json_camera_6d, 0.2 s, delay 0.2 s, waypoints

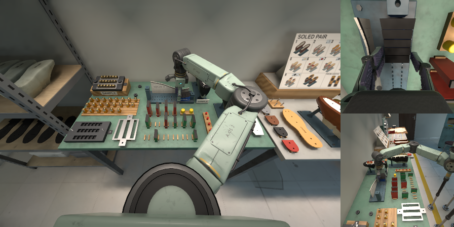R 56 -121 746, 0 64 77, 1 77 -64, 63. Base. Head 1 50. Camera 544, 0 -64 -77
{"arm": {"position": [0.056, -0.121, 0.746], "rotation": [1.000, -0.004, 0.006, 0.007, 0.771, -0.636], "gripper": 0.063}, "base": [0.000, 0.000, 0.000], "head": [0.020, 0.878]}

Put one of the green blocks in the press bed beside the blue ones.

{"arm": {"position": [0.056, -0.160, 0.700], "rotation": [1.000, -0.002, 0.006, 0.005, 0.771, -0.637], "gripper": 0.063}, "base": [0.000, 0.000, 0.000], "head": [0.021, 0.878]}
